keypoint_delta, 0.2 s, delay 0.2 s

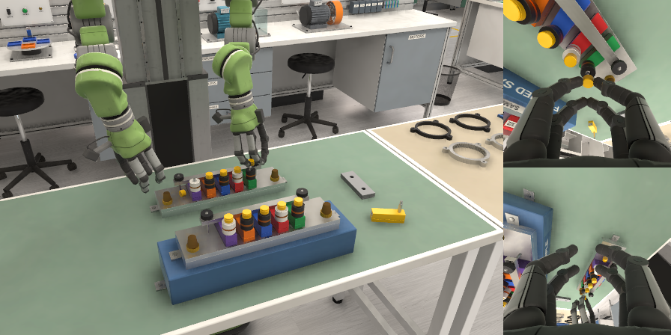R -230 512 795, 18 97 17, -67 0 74, 26, tips 18 -21 147, 18 21 146, -18 21 147, -18 -21 147. L 12 564 969, 23 97 -10, 40 0 92, 13, tips 18 16 146, 18 -13 146, -18 -5 146, -18 6 146. Base. Camera 680, 0 52 85, 100 0 0

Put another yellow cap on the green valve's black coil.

R500500500t500501500i500500500m500500500r500501500 L500502500496500489506500512t500494498i500508497m500508497r500492497 B500500500
